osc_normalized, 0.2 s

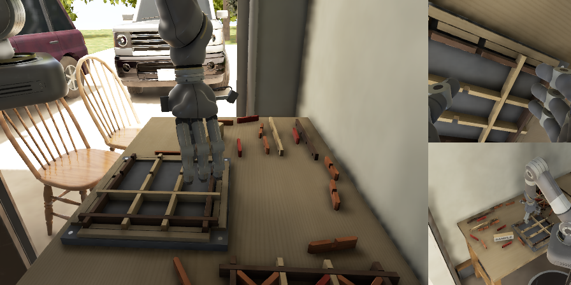R 350 -312 97, -6 -15 -99, -34 -93 16, 103, tips 0 -70 176, 30 58 178, 0 57 178, -30 57 178. Base. Camera 92 -755 396, 51 74 -44, 82 -58 -3

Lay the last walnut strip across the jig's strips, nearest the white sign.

[0.300, 0.070, 0.000, -0.020, 0.009, 0.190, -0.09, 0.000, 0.041, 0.003, 0.000, -0.048, -0.001, 0.000, -0.058, -0.001, 0.000, -0.051, -0.001, 0.000, 0.000, 0.000]
